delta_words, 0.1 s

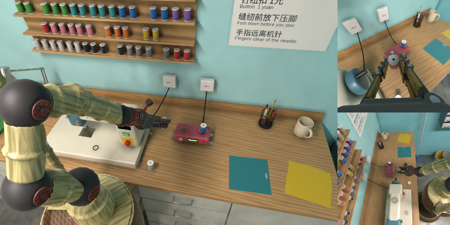R -71 856 782, 52 69 50, 69 0 -72, 32. Camera 1126, -4 71 70, 100 5 0

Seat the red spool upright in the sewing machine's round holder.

R left 19 up 52 away 4 tipaway 0 close 8
